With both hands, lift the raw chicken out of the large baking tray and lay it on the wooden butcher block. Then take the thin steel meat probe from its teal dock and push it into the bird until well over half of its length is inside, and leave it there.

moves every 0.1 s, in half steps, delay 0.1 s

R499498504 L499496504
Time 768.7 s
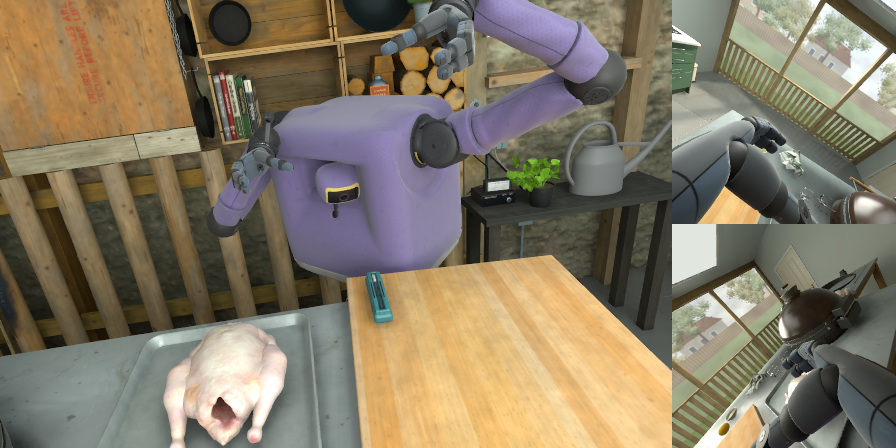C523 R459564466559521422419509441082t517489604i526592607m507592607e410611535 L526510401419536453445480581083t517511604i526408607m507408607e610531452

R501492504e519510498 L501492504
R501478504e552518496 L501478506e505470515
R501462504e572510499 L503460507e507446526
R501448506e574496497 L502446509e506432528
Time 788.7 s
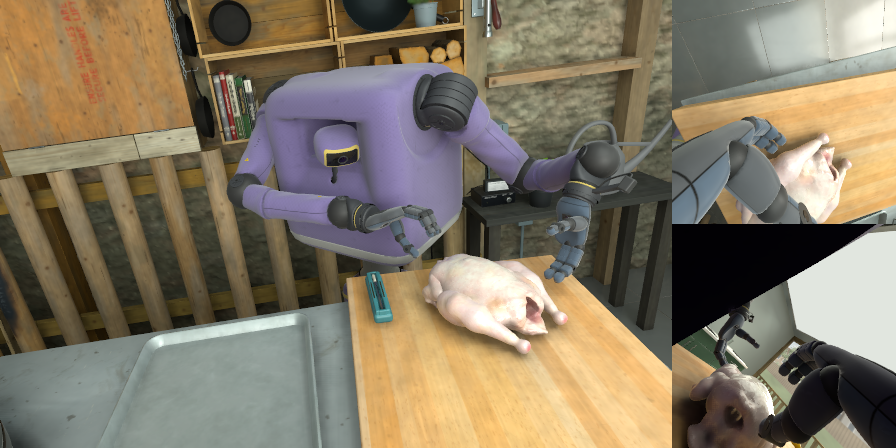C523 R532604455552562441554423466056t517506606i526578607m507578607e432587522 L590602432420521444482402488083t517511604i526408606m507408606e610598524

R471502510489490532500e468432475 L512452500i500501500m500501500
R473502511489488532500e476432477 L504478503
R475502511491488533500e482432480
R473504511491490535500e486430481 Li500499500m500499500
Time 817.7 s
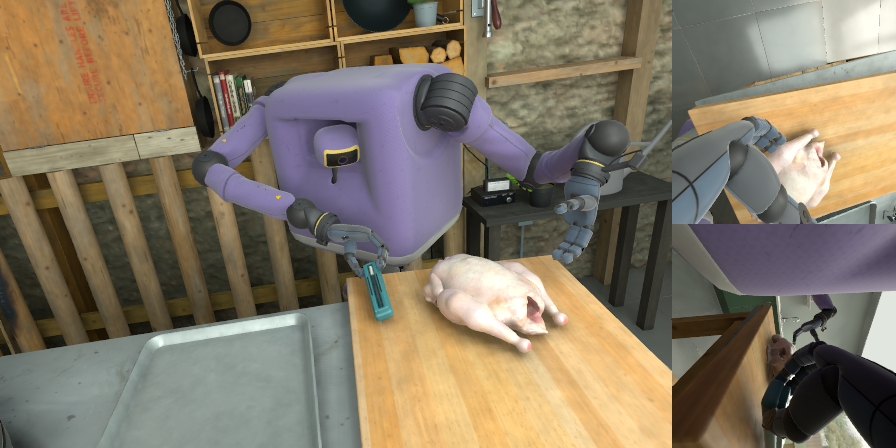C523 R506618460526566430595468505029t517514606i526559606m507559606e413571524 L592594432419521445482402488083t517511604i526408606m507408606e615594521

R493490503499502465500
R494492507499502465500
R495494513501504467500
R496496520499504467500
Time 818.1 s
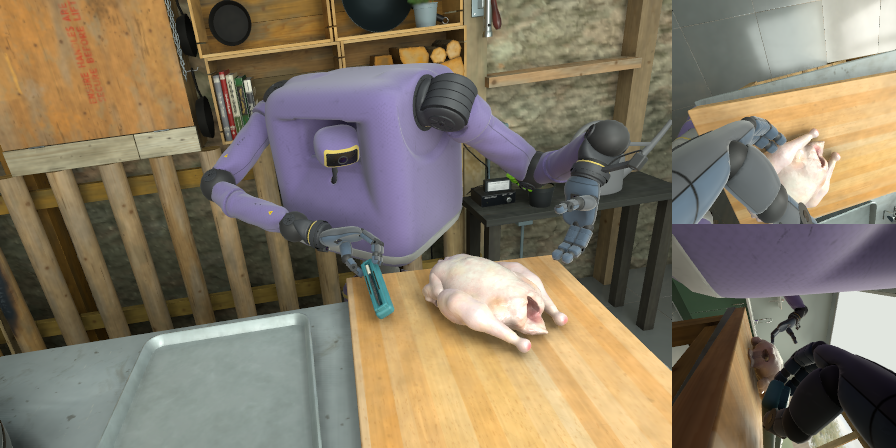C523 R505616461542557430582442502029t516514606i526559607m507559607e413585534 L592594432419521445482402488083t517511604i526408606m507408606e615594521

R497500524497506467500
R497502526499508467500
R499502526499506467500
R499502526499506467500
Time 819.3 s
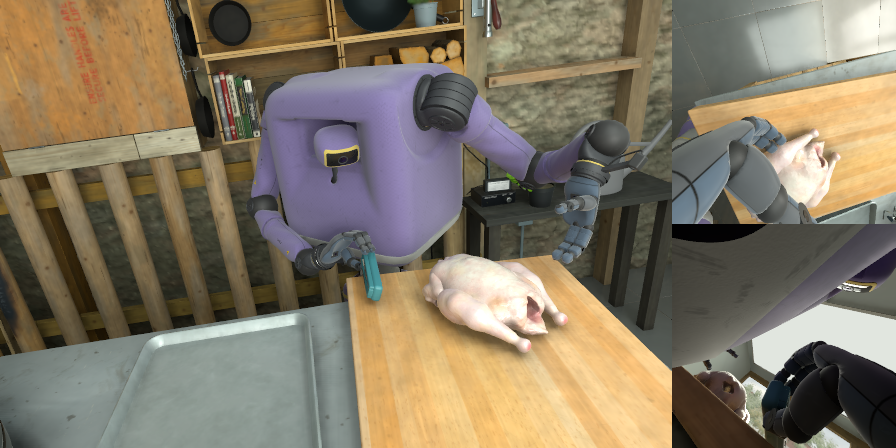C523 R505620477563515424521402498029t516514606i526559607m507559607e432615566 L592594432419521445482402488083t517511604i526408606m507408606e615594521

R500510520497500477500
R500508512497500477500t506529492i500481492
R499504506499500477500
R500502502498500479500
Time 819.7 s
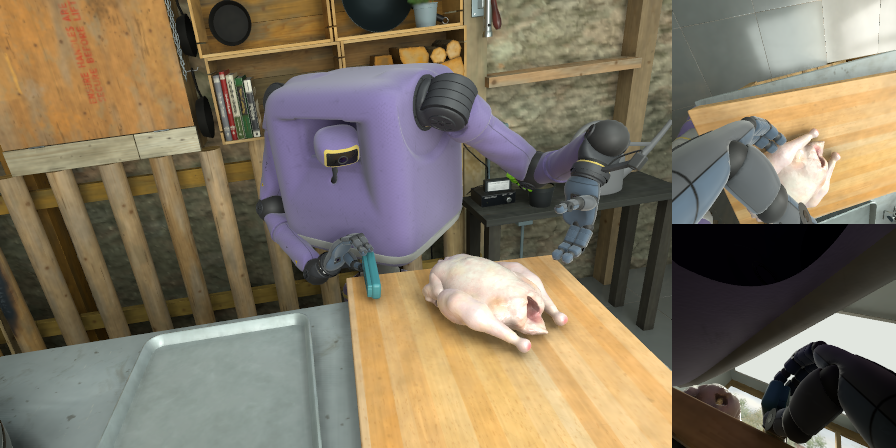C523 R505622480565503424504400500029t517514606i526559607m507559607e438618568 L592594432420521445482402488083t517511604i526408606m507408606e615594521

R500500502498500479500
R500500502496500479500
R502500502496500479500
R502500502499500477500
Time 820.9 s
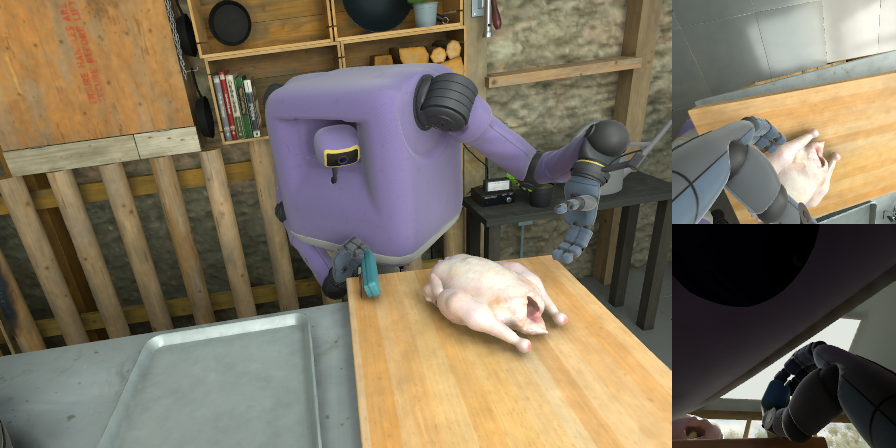C523 R505623480561476424466406502029t517514606i526559607m507559607e453620564 L592594432420521445482402488083t517511604i526408606m507408606e615594521

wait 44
Rt504529492
hold
hold
hold
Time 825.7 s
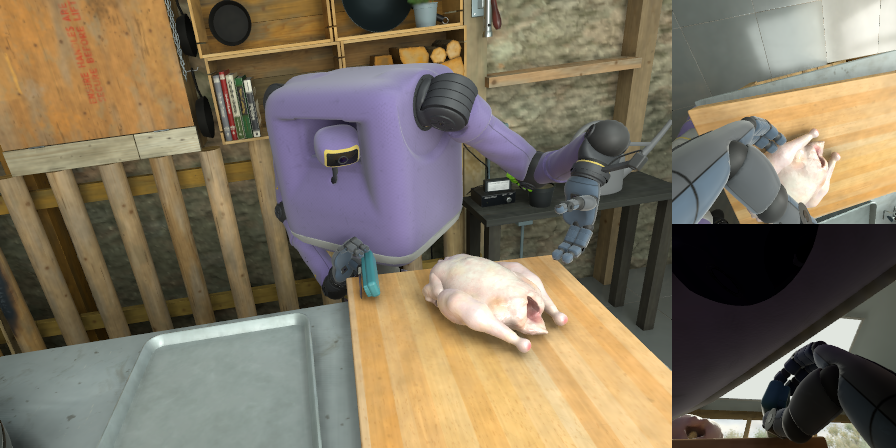C523 R505623480561477424467406502029t517514606i526559607m507559607e453620564 L592594432420521445482402488083t517511604i526408606m507408606e615594521

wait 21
Rt506529492m500489496
hold
hold
hold
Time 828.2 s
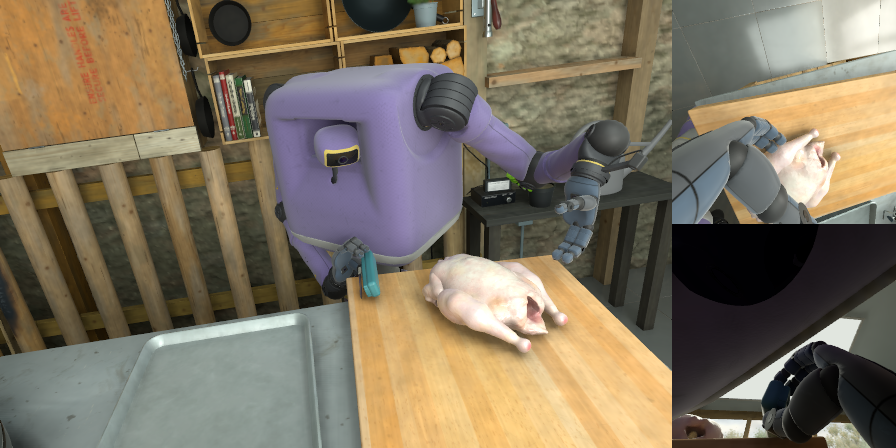C523 R505623480561477424467406502029t517514606i526559607m507559607e453620564 L592594432420521445482402488083t517511604i526408606m507408606e615594521

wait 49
R515494507500500510500
R528488512502500521500
R527476510503500527500
R518466502501500533500
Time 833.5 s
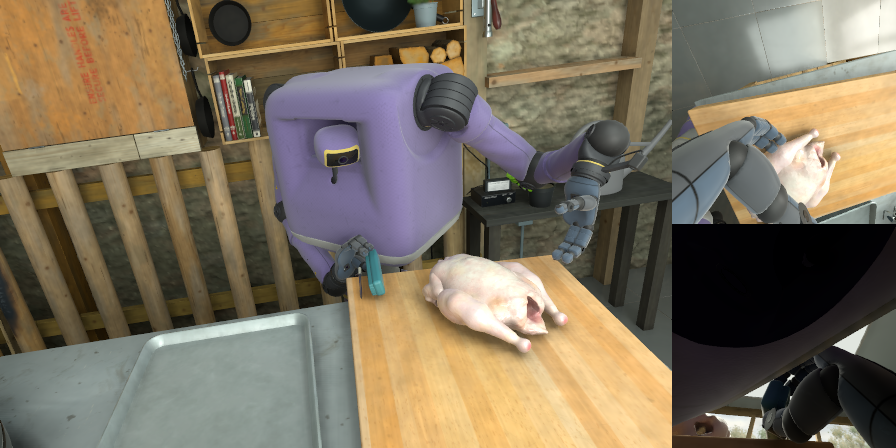C523 R508622481562482424474403502029t517514606i526559607m507559607e451620566 L592594432419521445482402488083t517511604i526408606m507408606e615594521

R509462494501498535500
R502466488501498535500
R497476483499496535500
R496486479499494535500
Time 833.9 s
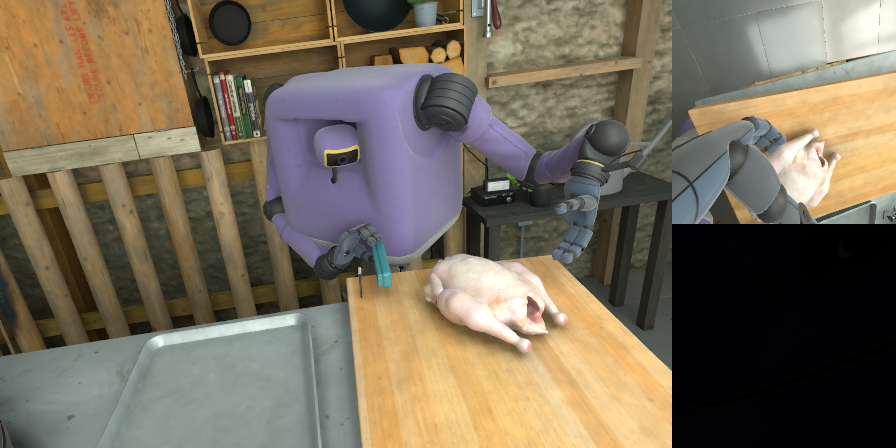C523 R511616480565499424499400500029t517514606i526559607m507559607e442619568 L592594432419521445482402488083t517511604i526408606m507408606e615594521

R495490476499494533500
R494492478499492533500
R494492478501492535500
R495492476501494535500
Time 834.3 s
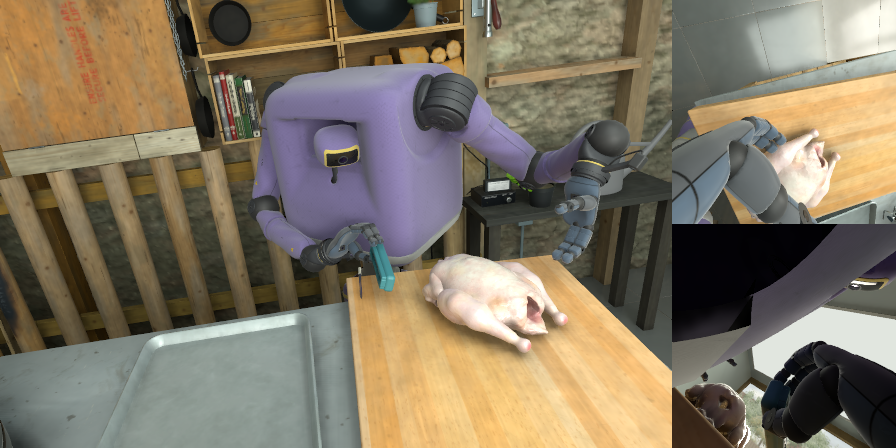C523 R510615474567517427525403501029t517514606i526559607m507559607e432614561 L592594432419521445482402488083t517511604i526408606m507408606e615594521

R499492477499494535500
R500494480499494535500
R504496482499496535500
R505498485499498535500
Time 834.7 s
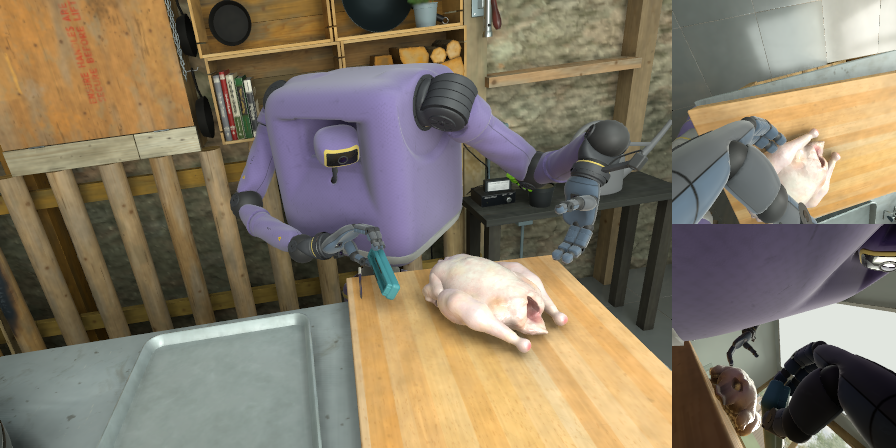C523 R509614469564532430547411502029t517514606i526559607m507559607e423606551 L592594432420521445482402488083t517511604i526408606m507408606e615594521

R507498487499500535500
R507498487497500534500
R507500485497498534500
R509500486499498535500
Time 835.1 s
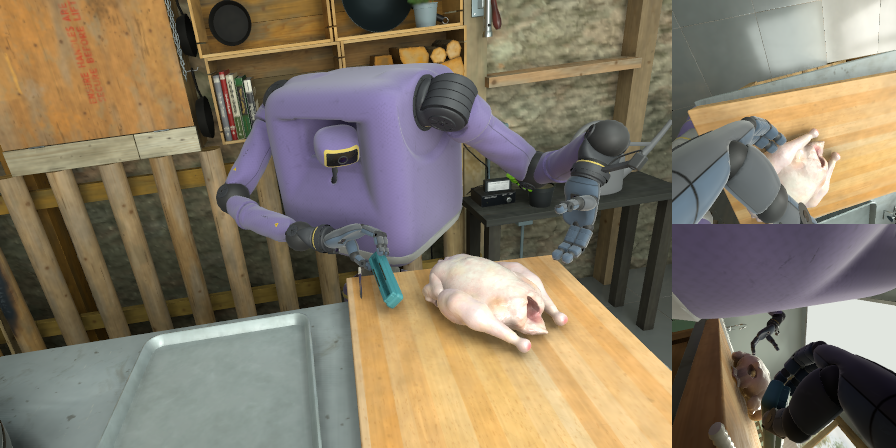C523 R510615465552549430570429503029t517514606i526559607m507559607e417597542 L592594432420521445482402488083t517511604i526408606m507408606e615594521

R509500486499500536500
R507500487499500535500
R508502491497500534500
R507504495497500534500
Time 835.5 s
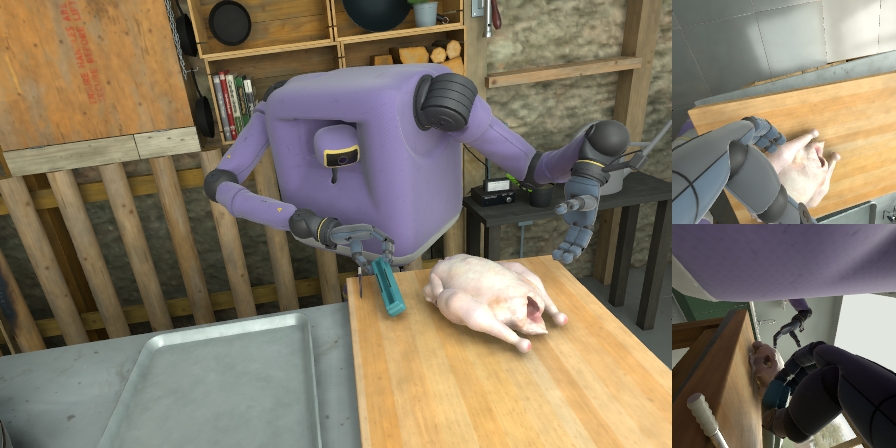C523 R511616461538560430586450504029t517514606i526559607m507559607e415583530 L592594432420521445482402488083t517511604i526408606m507408606e615594521

R504504499499500535500
R504506501499500536500
R505508505499500536500e525426456
R503508505499500535500e530440463
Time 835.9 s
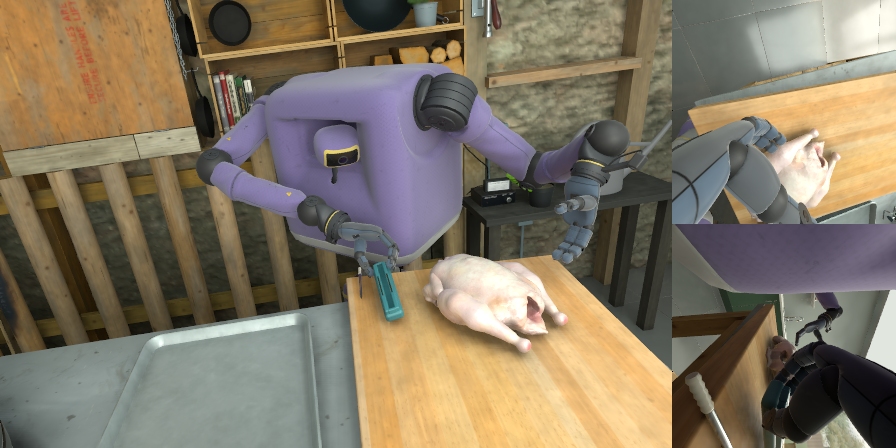C523 R511618460524567429596471504029t517514606i526559607m507559607e418567519 L592594432420521445482402488083t517511604i526408606m507408606e615594521

R503506505498500530500e533454470
R503508505499500526500e529468477
R502516502498500518500e520500490
R500522502e508524502
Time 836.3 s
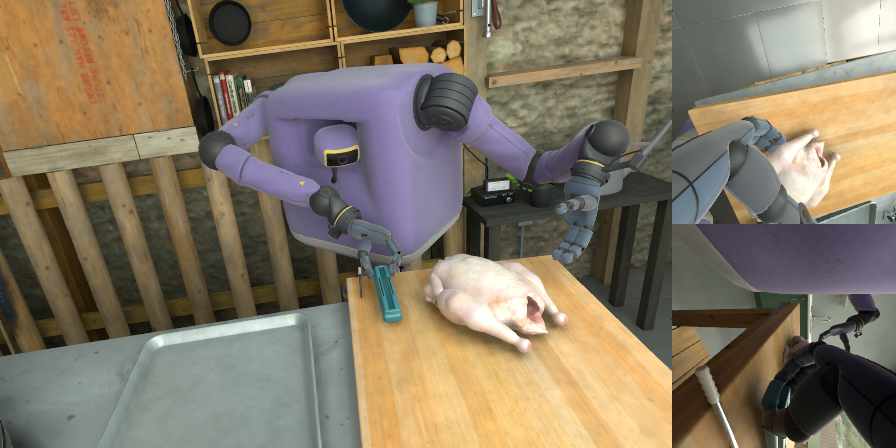C523 R512621460505570429600497505029t517514606i526559607m507559607e425557512 L592594432420521445482402488083t517511604i526408606m507408606e615594521

R499514504e501520504
Re500506502
R500500502502500500500
hold
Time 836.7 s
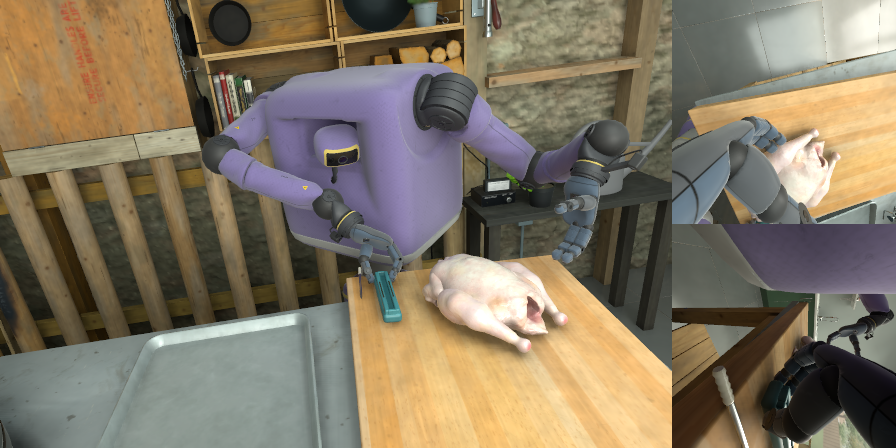C523 R512624460503569428600500505029t517514606i526559607m507559607e425560513 L592594432419521445482402488083t517511604i526408606m507408606e615594521

hold
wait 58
Rt504524495i500483493m500490497
Rt502510499i500493498m500496499
Rt500499500i500501500m500501500
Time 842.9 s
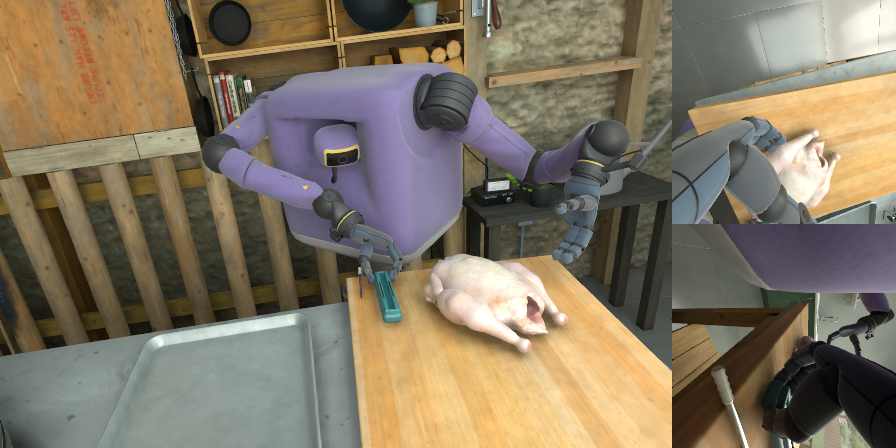C523 R512624460503570428600500505029t517514606i526559607m507559607e426560512 L592594432420521445482402488083t517511604i526408606m507408606e615594521

Rt500498500i500503500m500503500
Rt500496500i500505500m500505500
Rt500489499i500516499m500512500
Ri500518499m500515500
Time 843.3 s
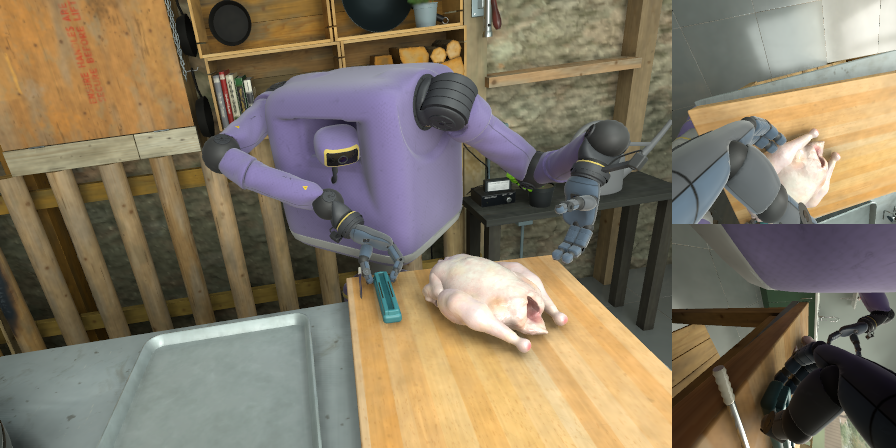C523 R512624460503570429600500505035t517511606i526561607m507561607e426560512 L592594432420521445482402488083t517511604i526408606m507408606e615594521

Rt500496500i500518499m500511500
Ri500512499m500504500
Rt500503500i500508499
Rt500502500
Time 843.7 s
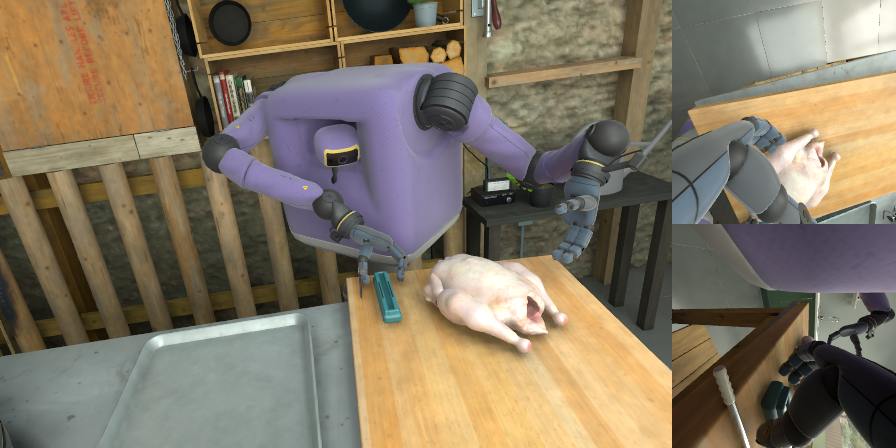C523 R512624460503570429600501505059t517503606i526578606m507578606e426560512 L592594432419521445482402488083t517511604i526408606m507408606e615594521

Ri500499500
Ri500497500
hold
R499496504i500498500
R499474504e491496502
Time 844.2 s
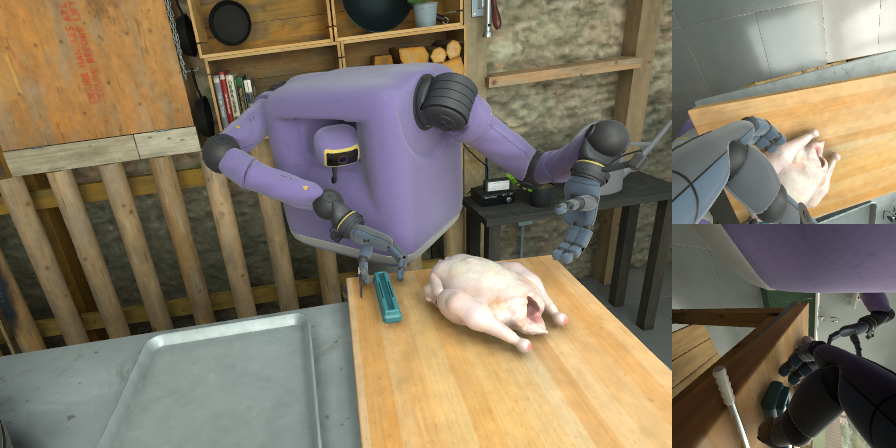C523 R512624460503570429600500505056t517505605i526576606m507576606e426560512 L592594432420521445482402488083t517511604i526408606m507408606e615594521

R497448504e483484505
R480438506501504494500e466492517
R458438508503510486500e444510535
R437446509504516478500
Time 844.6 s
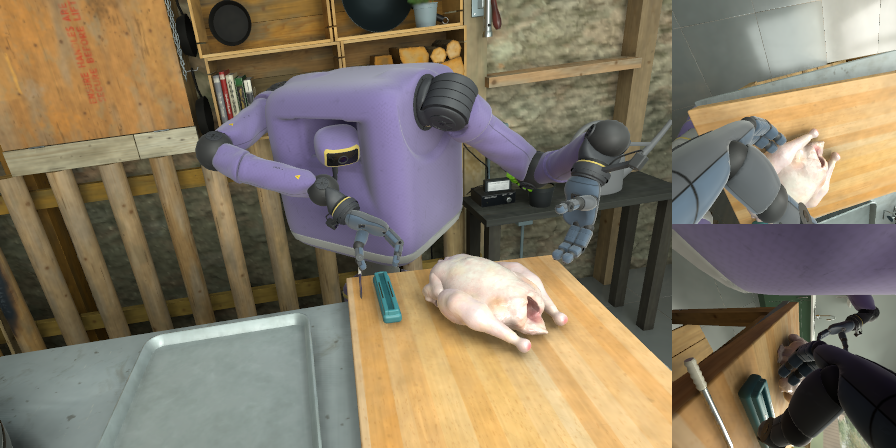C523 R509614460504571429600497502055t517505605i526576606m507576606e421558514 L592594432419521445482402488083t517511604i526408606m507408606e615594521

R424454511505520476500
R420460512505520475500
R422462512503520474500
R420460512503522474500
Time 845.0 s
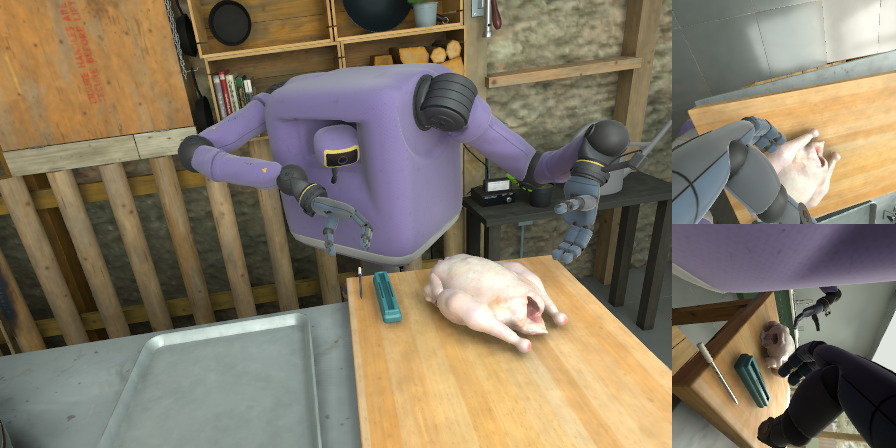C523 R493604462506572431597479488055t517505605i526576606m507576606e406561526 L592594432419521445482402488083t517511604i526408606m507408606e615594521

R420458512505520475500
R431464510505518476500
R443470509504516480500
R466482507502508488500
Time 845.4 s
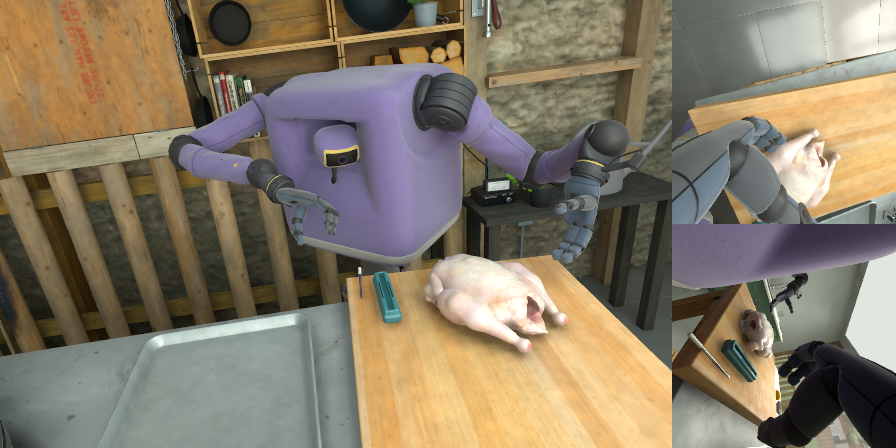C523 R478597464509573432590465474055t517505605i526576606m507576606e394563541 L592594432419521445482402488083t517511604i526408606m507408606e615594521

R487492503
hold
hold
hold
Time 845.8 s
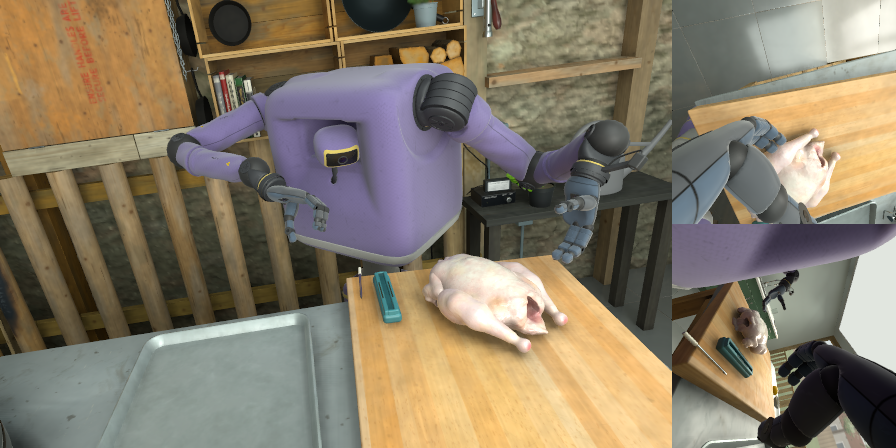C523 R474595465511573433587460470055t517505605i526576606m507576606e392562545 L592594432419521445482402488083t517511604i526408606m507408606e615594521

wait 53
R499494504
R499488504e502494502 Le496496501
R502484502500502500500e504490503 Le493492503
R502482502e504486503 Le493490505
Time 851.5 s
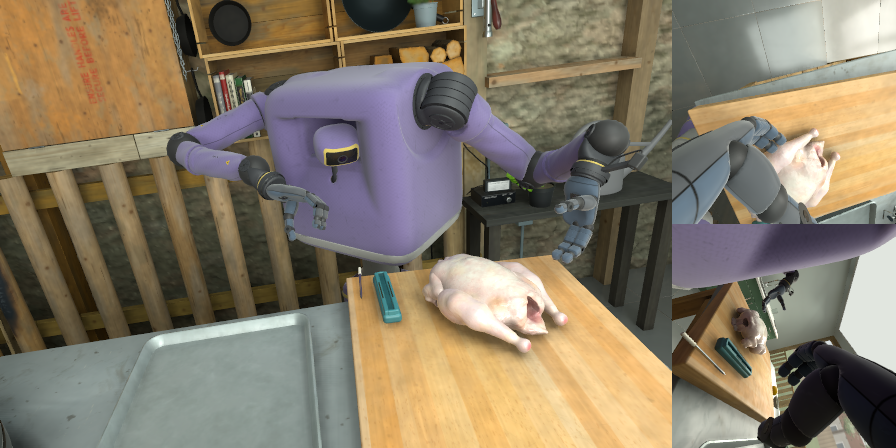C523 R474594465510573433587461470055t517505605i526576606m507576606e392562546 L592594432419521445482402488083t517511604i526408606m507408606e615594521

R501478504e502482502 L500500502e493488507
R500474502e501476504 Le493486507
R500470502e504472503 Le490484508
R501468504e504470503 Le490480508
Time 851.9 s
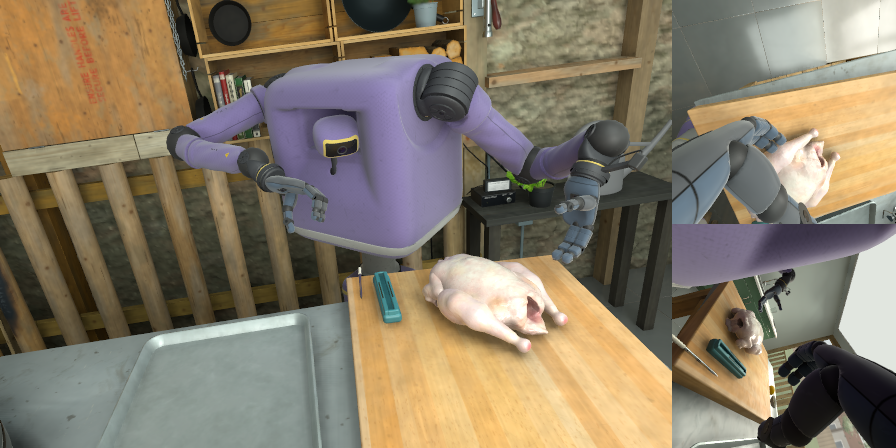C523 R474589465510574433587461470055t517505605i526576606m507576606e393557546 L592594432420521445482402488083t517511604i526408606m507408606e613591522

R501464504e504466503 Le490478510
R500462502e504462503 L499500504e488476510
R500460502e504458503 Le488474510
R499458504e504458503 Le488472508
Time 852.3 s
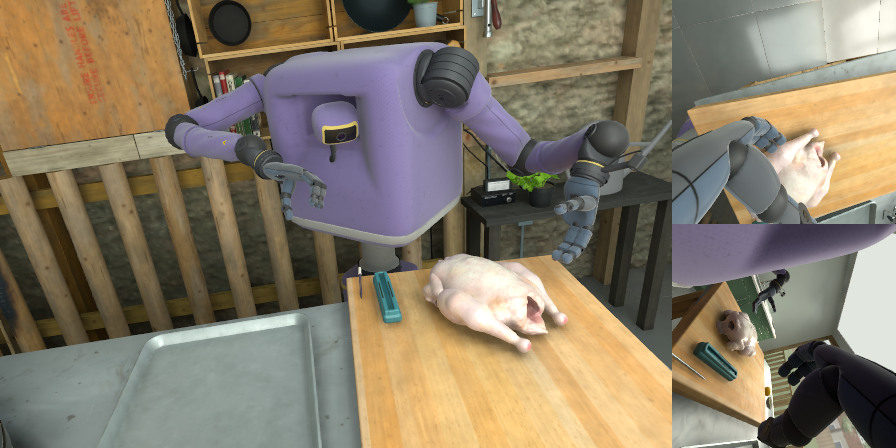C523 R474581465510573433587461470055t517505605i526576606m507576606e393550547 L592594432419521445483402488083t517511604i526408606m507408606e611586524

R499456504e502458502 Le486472507
R500454502e502456502 Le487472505
R500454502e502456502 Le487470505
R500452502e502454502 Le487468505
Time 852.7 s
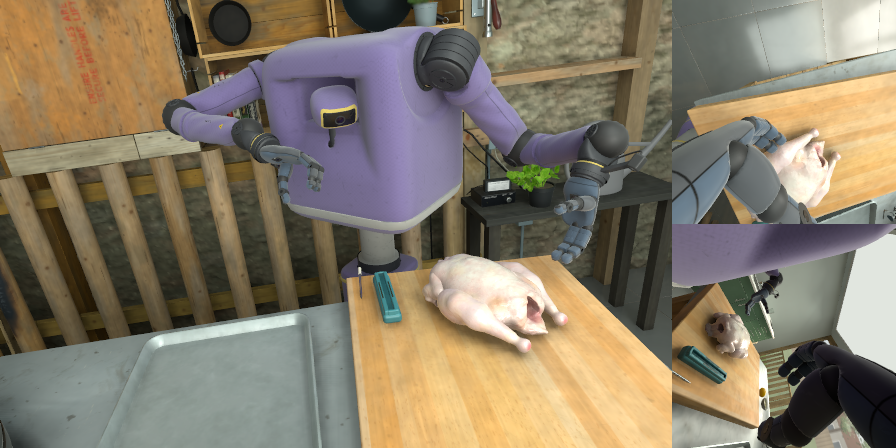C523 R474573465510574433587461470055t517505605i526576606m507576606e394541548 L592594432419521445482402488083t517511604i526408606m507408606e608580526

R500452502e502454502 Le487468505
R501454504e502456502 Le487468503
R501454504e502456502 Le487468503
R502456502e502458502 L499496504e489468502
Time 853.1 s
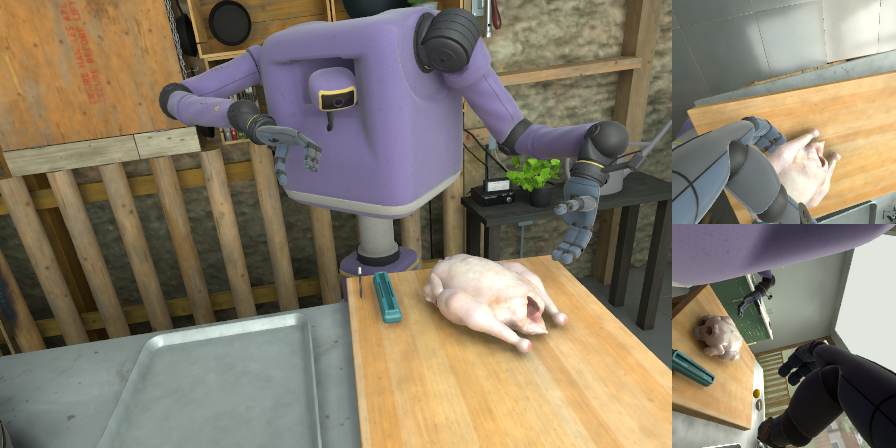C523 R474562465510574433587461470055t517505605i526576606m507576606e394531548 L592594432419521445482402488083t517511604i526408606m507408606e605573527

R500456502e502458500 Le489468502
R499458504e502460502 Le490468500
R499460504e502462502 Le490468500
R500464502e502464502 Le490468498
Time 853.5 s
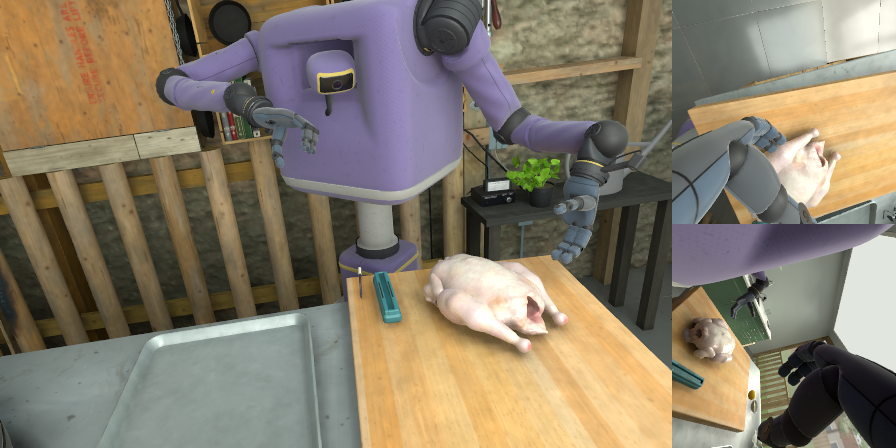C523 R474554465510574433587461470055t517505605i526576606m507576606e395521548 L592594432419521445482402488083t517511604i526408606m507408606e603566527

R502466502e502466500 Le488468498
R502470502e502470502 Le491472496
R499474504e502476502 Le495478497
R499476504e500480502 L500496502e496484497
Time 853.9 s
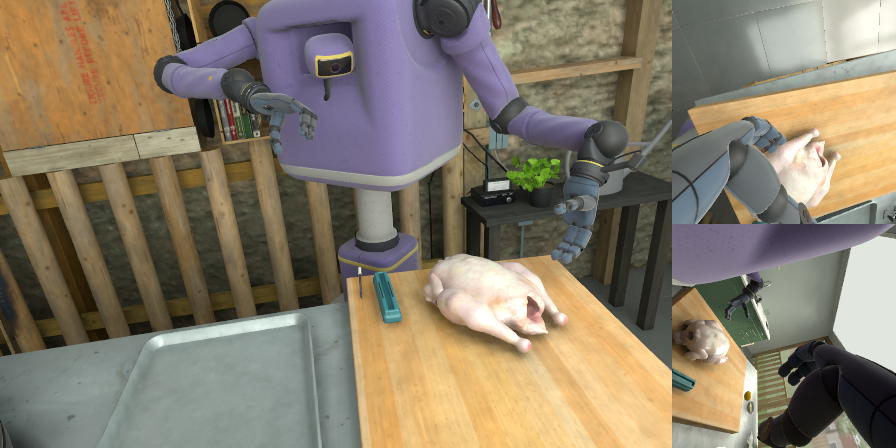C523 R474547465510574433587461470055t517505605i526576606m507576606e395514549 L592594432419521445482402488083t517511604i526408606m507408606e600559527

R500478502e500482500 Le496486497
R502482502e500486500
R501488504e502492498
R501492504e500498502
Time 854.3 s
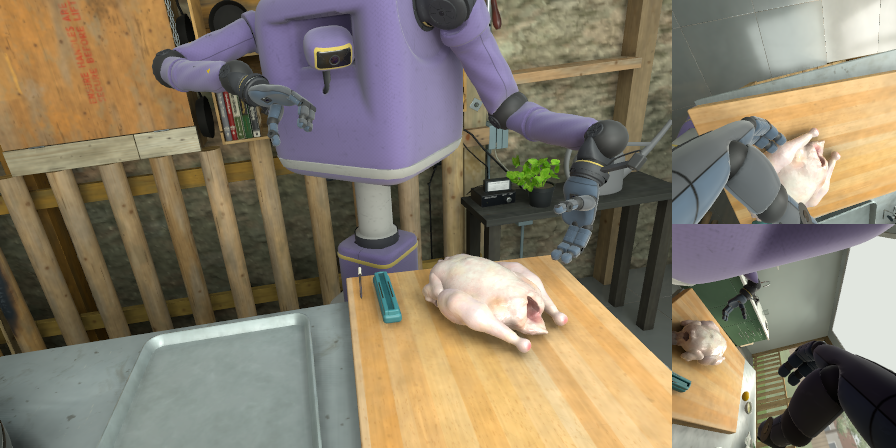C523 R474543464510574433587461470055t517505605i526576606m507576606e395511549 L592594432420521445482402488083t517511604i526408606m507408606e600556526

hold
hold
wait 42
E500507
E500529
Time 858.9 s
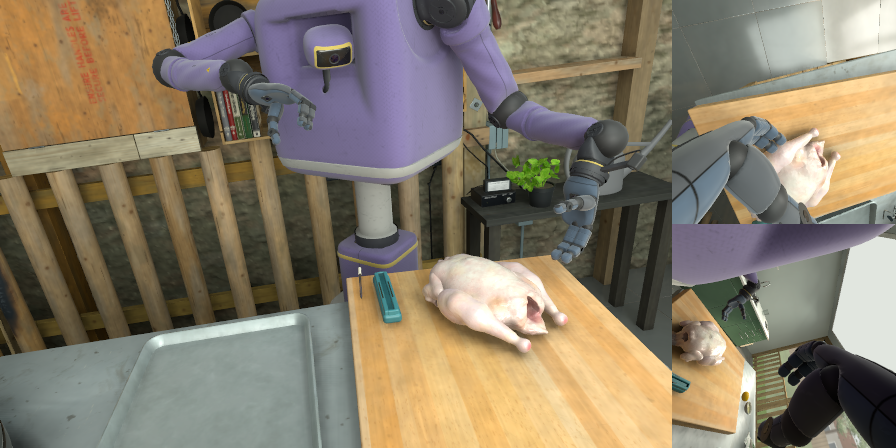C523 R474542465510574433587461470055t517505605i526576606m507576606e395510549 L592594432420521445482402488083t517511604i526408606m507408606e599556526

E500556
E500575
E500573
E500551
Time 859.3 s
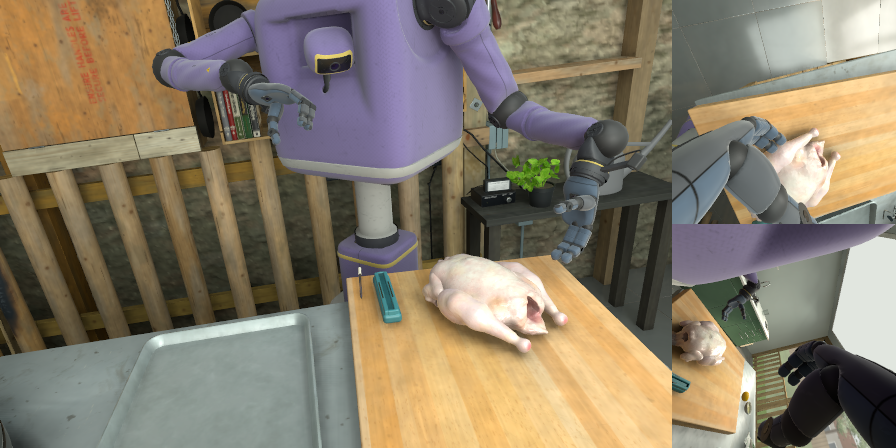C523 R474542465510574433587461470055t517505605i526576606m507576606e395510549 L592594432420521445482402488083t517511604i526408606m507408606e599556526

hold
hold
hold
hold
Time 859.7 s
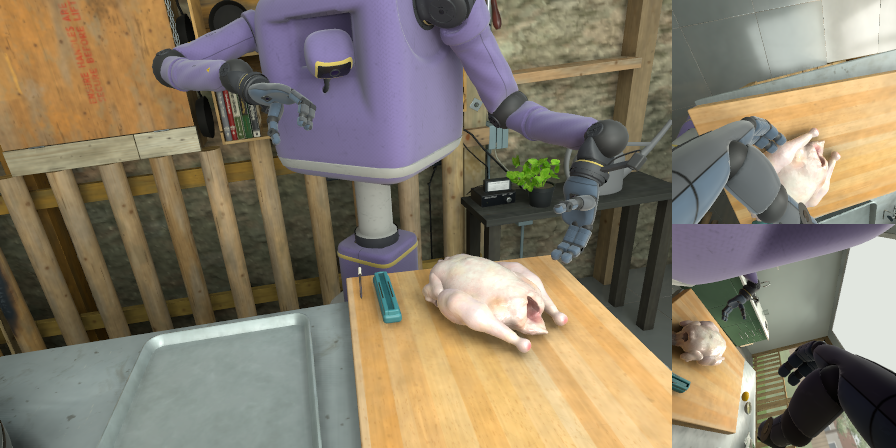C523 R474542465510574433587461470055t517505605i526576606m507576606e395510549 L592594432420521445482402488083t517511604i526408606m507408606e599556526

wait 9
L474494517504506499500
L444492531509512494500e508488522
L424490540512516490500e533470527
L415490546514518491500e553456519
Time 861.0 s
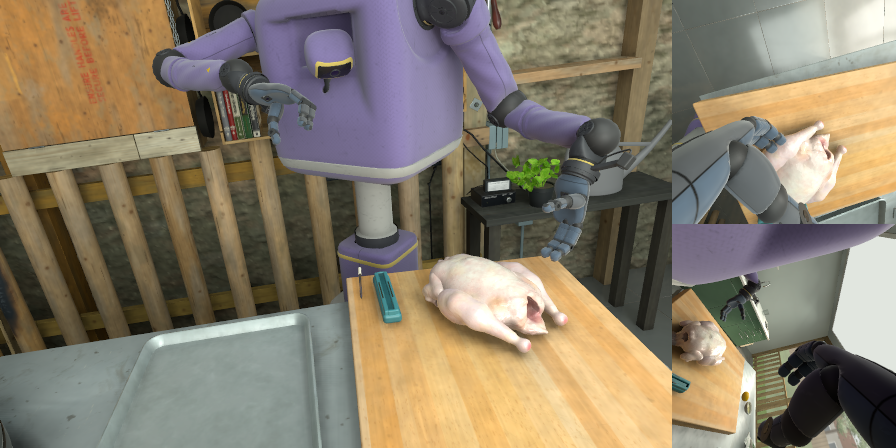C523 R474542465510574433587461470055t517505605i526576606m507576606e395510549 L588594434418524448481403486083t517511604i526408606m507408606e600554529

L412492551516518491500e545462509
L412494551514518491500e520484502
R500498502 L410496549510520492500e509496498
L410498551507520493500e505498495
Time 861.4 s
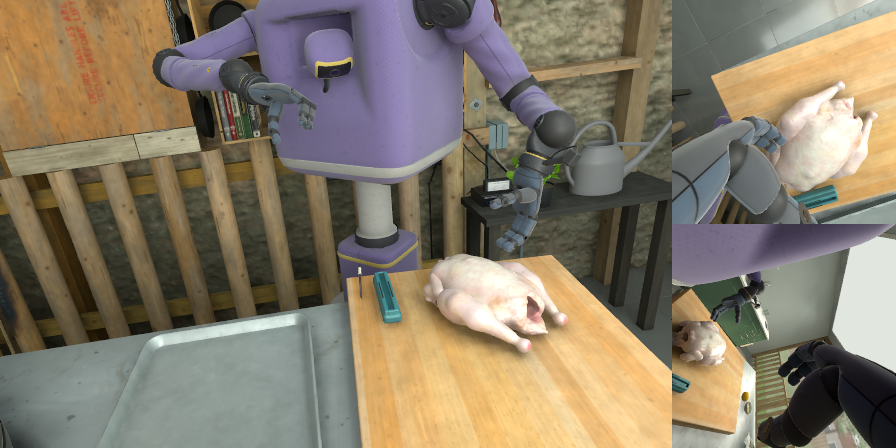C523 R474542465510574433587461470055t517505605i526576606m507576606e395510549 L567593445414536463470407478083t517511604i526408606m507408606e608548531

L411498553506520493500e504500491
L413500554506520493500e492510490
L413504554503518495500e479520494
L414508552501518496500e474522497
